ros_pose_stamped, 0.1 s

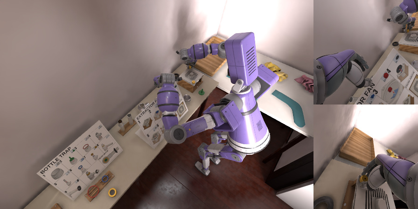R 584 -170 972, 1 0 -100, -15 -99 0, 17, tips 15 28 125, 24 60 125, 6 61 124, -11 43 56. L 446 300 1183, 0 0 -100, -95 30 0, 33, tips 15 -23 124, 24 -71 126, 7 -71 125, -10 -40 66. Base. Camera -111 815 2097, 43 -37 -82, -67 -74 -2
right_pose: {position: {x: 0.5838, y: -0.1702, z: 0.9725}, orientation: {x: 0.997, y: -0.073, z: 0.005, w: 0.001}}
right_gripper: {position: 0.0172}
right_thumb: {thumb_x: 0.0145, thumb_y: 0.0278, thumb_z: 0.1245}
right_index: {index_x: 0.0240, index_y: 0.0595, index_z: 0.1254}
right_middle: {middle_x: 0.0061, middle_y: 0.0606, middle_z: 0.1244}
right_ring: {ring_x: -0.0107, ring_y: 0.0428, ring_z: 0.0556}
left_pose: {position: {x: 0.4456, y: 0.3004, z: 1.1833}, orientation: {x: -0.592, y: 0.806, z: -0.001, w: 0.001}}
left_gripper: {position: 0.0330}
left_thumb: {thumb_x: 0.0154, thumb_y: -0.0227, thumb_z: 0.1243}
left_index: {index_x: 0.0237, index_y: -0.0709, index_z: 0.1255}
left_middle: {middle_x: 0.0066, middle_y: -0.0705, middle_z: 0.1248}
left_ring: {ring_x: -0.0098, ring_y: -0.0401, ring_z: 0.0658}
base: {forward: 0.0000, left: 0.0000, turn_left: 0.000}

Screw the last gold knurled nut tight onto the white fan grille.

right_pose: {position: {x: 0.5839, y: -0.1712, z: 0.9715}, orientation: {x: 0.999, y: -0.040, z: 0.005, w: 0.001}}
right_gripper: {position: 0.0178}
right_thumb: {thumb_x: 0.0135, thumb_y: 0.0272, thumb_z: 0.1245}
right_index: {index_x: 0.0240, index_y: 0.0605, index_z: 0.1253}
right_middle: {middle_x: 0.0060, middle_y: 0.0621, middle_z: 0.1244}
right_ring: {ring_x: -0.0108, ring_y: 0.0428, ring_z: 0.0555}
left_pose: {position: {x: 0.4454, y: 0.3003, z: 1.1833}, orientation: {x: -0.592, y: 0.806, z: -0.001, w: 0.001}}
left_gripper: {position: 0.0333}
left_thumb: {thumb_x: 0.0153, thumb_y: -0.0228, thumb_z: 0.1243}
left_index: {index_x: 0.0237, index_y: -0.0710, index_z: 0.1255}
left_ring: {ring_x: -0.0098, ring_y: -0.0402, ring_z: 0.0654}
base: {forward: -0.0002, left: 0.0001, turn_left: 0.000}
